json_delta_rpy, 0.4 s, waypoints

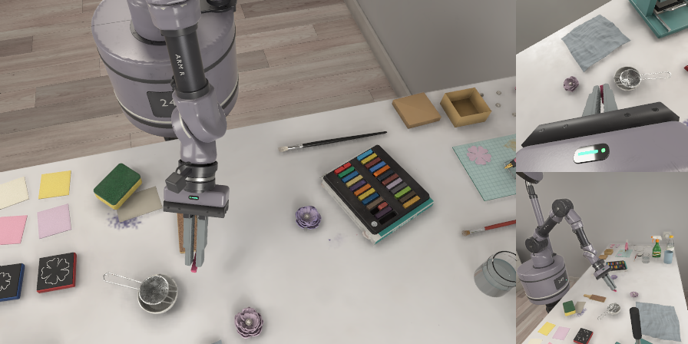R 579 -26 107, 61 -22 -76, -35 -94 0, 9. Camera 924 24 887, -54 12 -83, 23 97 -1

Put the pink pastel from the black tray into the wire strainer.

{"arm": {"position": {"x": 11.4, "y": -82.5, "z": -18.6}, "rotation": {"roll": -0.5, "pitch": -0.6, "yaw": -8.5}}}
